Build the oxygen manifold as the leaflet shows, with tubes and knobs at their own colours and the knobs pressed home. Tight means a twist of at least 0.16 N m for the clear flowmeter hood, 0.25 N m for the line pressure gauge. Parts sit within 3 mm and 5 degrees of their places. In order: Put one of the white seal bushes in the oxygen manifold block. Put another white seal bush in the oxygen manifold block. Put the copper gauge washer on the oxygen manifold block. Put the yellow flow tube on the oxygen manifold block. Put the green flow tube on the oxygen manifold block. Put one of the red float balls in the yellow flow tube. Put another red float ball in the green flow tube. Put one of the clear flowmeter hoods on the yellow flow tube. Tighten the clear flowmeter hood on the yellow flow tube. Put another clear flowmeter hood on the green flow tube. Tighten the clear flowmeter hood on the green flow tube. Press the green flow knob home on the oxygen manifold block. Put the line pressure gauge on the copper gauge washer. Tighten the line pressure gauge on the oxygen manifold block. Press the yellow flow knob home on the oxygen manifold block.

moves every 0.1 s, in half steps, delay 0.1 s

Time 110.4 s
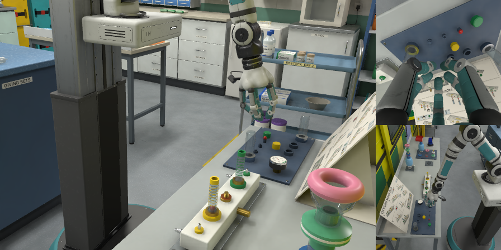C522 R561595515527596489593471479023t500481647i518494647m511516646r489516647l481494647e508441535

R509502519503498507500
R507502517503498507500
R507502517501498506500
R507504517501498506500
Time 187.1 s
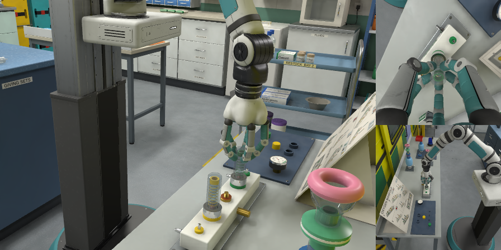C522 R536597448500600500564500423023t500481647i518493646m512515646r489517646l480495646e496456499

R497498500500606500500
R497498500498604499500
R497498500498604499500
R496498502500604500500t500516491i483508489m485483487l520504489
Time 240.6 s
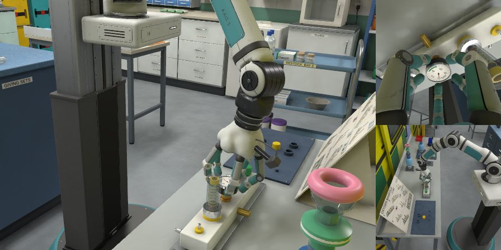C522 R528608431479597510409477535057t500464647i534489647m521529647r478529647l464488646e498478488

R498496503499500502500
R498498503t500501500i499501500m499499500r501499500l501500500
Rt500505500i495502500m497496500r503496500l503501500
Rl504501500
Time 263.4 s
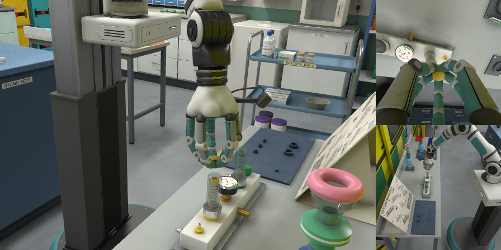C522 R516584410507599485408501462019t500483646i516495646m510514647r490515646l484495645e480455490

R479534463519492508500t501523486i468507477m481472475r516473479l528511478
R490526483511494505500i468507476
Rt501523485
hold
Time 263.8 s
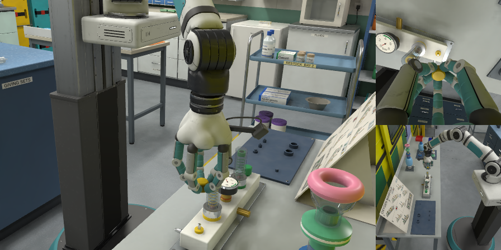C522 R511591401500600500410500457019t500483646i517495646m510514647r488514646l483495646e480472481

hold
Rt501523485i468508476m480472475r518475478l529511477
hold
hold
R501498506
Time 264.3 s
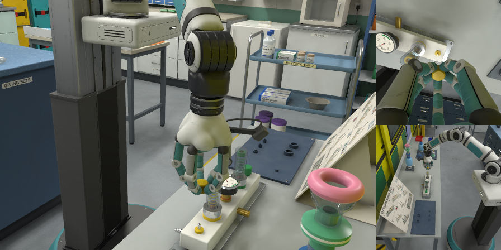C522 R511591401500600500410500457019t500483646i517495646m510514647r489514646l483495646e480472480

hold
hold
hold
R498520503t501523485r519475478l529510477
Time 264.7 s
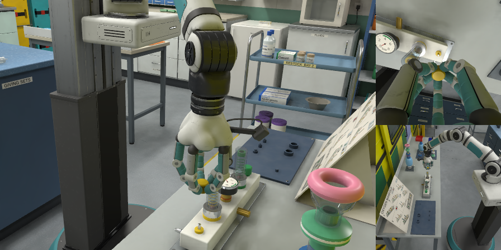C522 R511591401500600500410500457019t500483646i517495646m510514647r489514646l483495646e480472481

R498544503
R499562502
R500566500
R500560503
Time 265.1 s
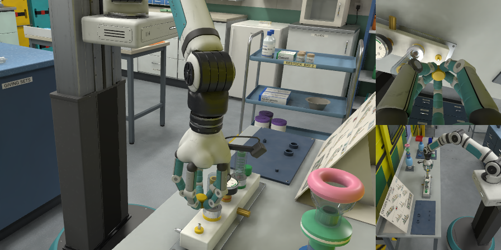C522 R511603401500600500410500457019t500483646i517495646m510514647r489514646l484495645e481480478

R499548504
R498532503
R499520502t501523485i468507476r520476479
R499512502
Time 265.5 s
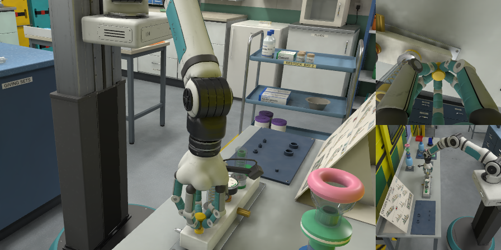C522 R511612401500600500410500457019t500483646i517495646m510514647r489514646l484495645e482486476

R500512503
R499508502
R498504503
R498502503t501525483i466508473m478471472r520474476l531510475
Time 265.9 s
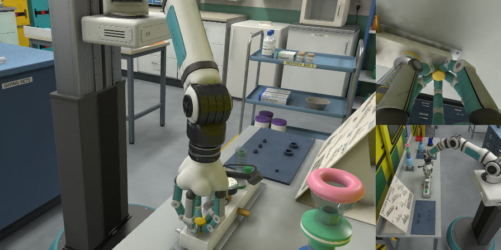C522 R511613401500600500410500457019t500483646i517494646m510514647r489514646l484495645e482488476

Rt501527481i463510469m476469467r522471472l534511471
Rt501530478i460511464m474466462r524468467l537512466
Rt501531477i459511462m473465460r525467465l538512465
R498504503t501531477r526468465
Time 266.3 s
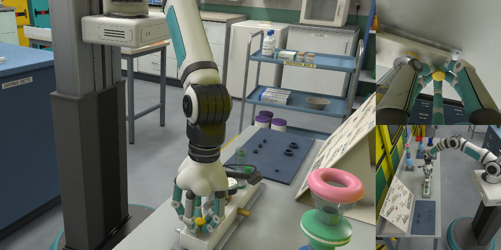C522 R511614401500600500410500457019t500483646i516495646m510514646r489513646l484495645e482488476

R498510506t501531477
R497516508
R496524509
R495530511
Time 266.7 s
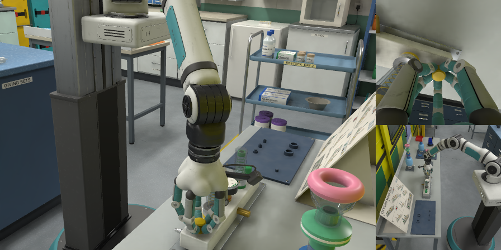C522 R511614401500600499410500457018t500484646i517495646m510514646r489513646l484495645e482488476

R495532511t500531476i460513463m475465461r526467463l538512465
R495536511
hold
R495534511
R496528509
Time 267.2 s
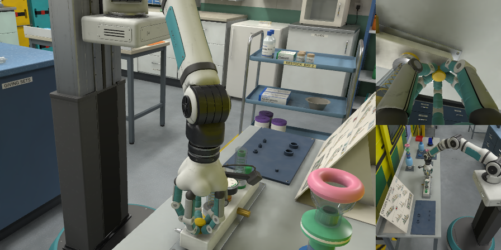C522 R511614401501600498410500457018t500484645i517496646m510514646r489513645l484495644e482488476

R497520508
R497514505
R497510505
hold
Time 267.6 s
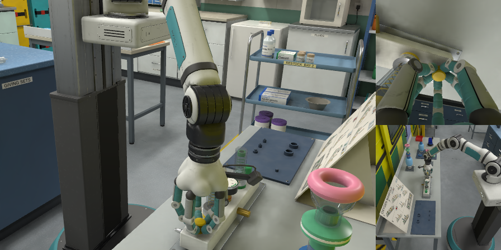C522 R511614401500600499410500457018t500484645i517496646m510514646r489513645l484495645e482488476

R497510505
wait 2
R498500503
R499492502
R499492502
Rt500526482i464510471m477468470r523471472l533510473
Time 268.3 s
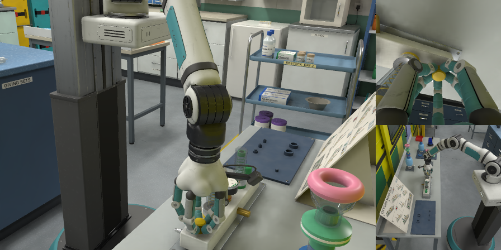C522 R511614401500600500410500457018t500484645i517496646m510514646r489513645l484495645e482488476

Rt500525483i466510472m478469471r522472473l532510474
Rt500528480i462511468m476467466r524469468l535511469
Rt500523485i468509476m480472475r520474476l530509477
Rt500508496i488504494m492489494r508490494l511504494
Rt500499500i500501500m500500501r500500501l500500501
Ri500500499m500501500r500501500l500500499
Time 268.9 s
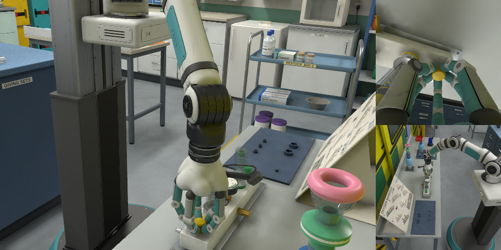C522 R511614401500600500410500457020t500482646i517495647m511515647r488514647l483495646e482488476

Rt500500499i500500499m500500499r500500499l500500499
Rt500500499i500500499m500500499r500500499
Rt500498499i502500499m501501499r499501499l499500499
Rt500495500i505498500m504504499r498504499l496498500
Rt500495500m504505499r498504499l494498500
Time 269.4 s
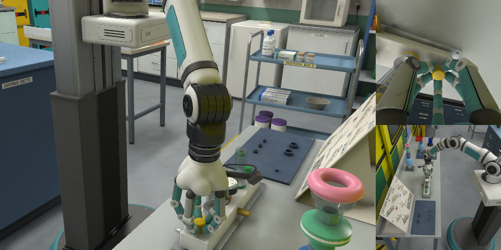C522 R511613401500600500410500457026t500480646i520495646m512517647r487516646l481494646e482488476

Rt500497501m502503500l496498501
Rr499502501
Ri500499500
Rr500500501
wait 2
R499476502
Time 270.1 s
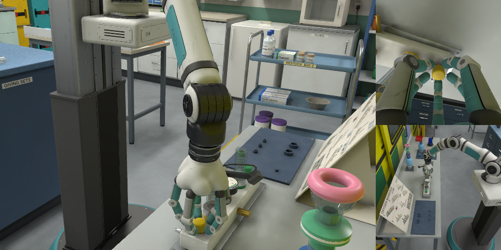C522 R511613401500600500410500457034t500476647i524492646m515521647r485520647l476492647e482488476

R499452502
R499428502
R498416506498498499500t500498500i502500500m501501500r499501500l499500500
R500408514488490496500t500494500i505499500m503504500r497504500l496499500
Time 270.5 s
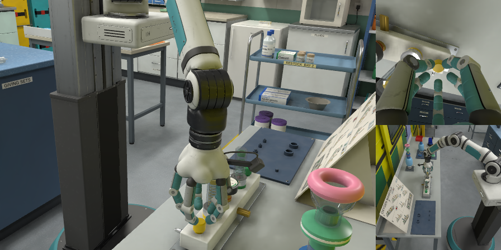C522 R511605401500600500410500457034t500476647i524492646m515521647r485520647l476492647e481481478

R502410528479482492500t500491500i508497500m505506500r495507500l492498500
R506424553474478492500t500490500i510497500m506508500r494509500l490497500
R509442575474478492500t500489500i511496500m507509500r494510500l489496500
R513454590474478492500t500490500i510497500m506509500r494509500l490496500
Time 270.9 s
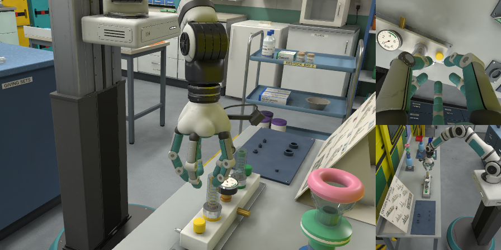C522 R512585409507598484416497446053t500465647i532490646m520527647r480527647l468490647e478453491

R514460595474478492500
R513466597471478492500l496499500
R513470597471478492500
R512474594472478490500
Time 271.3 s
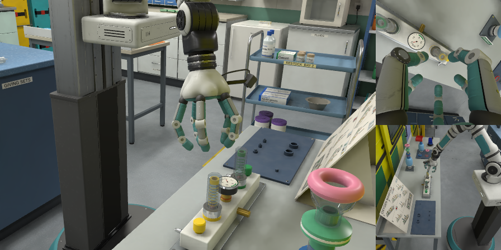C522 R515578425515593468424490435069t500457647i540487646m525534647r475534647l460487647e477440503

R509478585474478492500
R508484569473478493500
R508488552473480493500
R504494529482488495500
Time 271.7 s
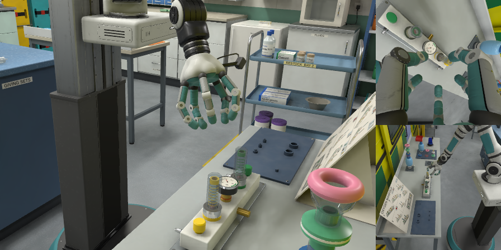C522 R517573443528584453435480427070t500457647i541487646m525535647r475535647l459487647e475431515

R500496510
hold
R498500499500500500500
R497500500
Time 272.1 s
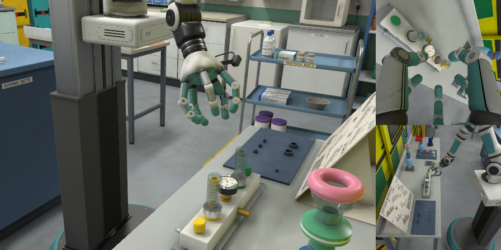C522 R518572446532579448439475425070t500457647i541487646m525535647r475535647l459487647e475430516

hold
R499498502
hold
hold
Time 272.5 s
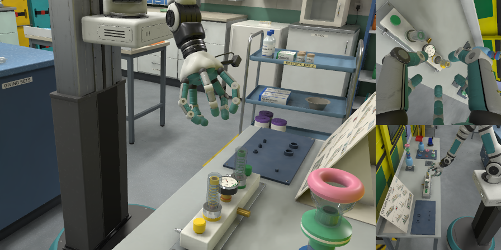C522 R518572446532579447439475425070t500457647i541487646m525535647r475535647l459487647e476430516

hold
hold
hold
hold
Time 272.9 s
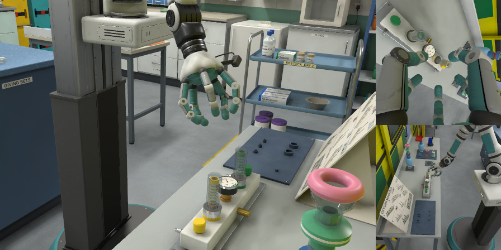C522 R518572446532579447439475425070t500457647i541487646m525535647r475535647l459487647e476430516

done
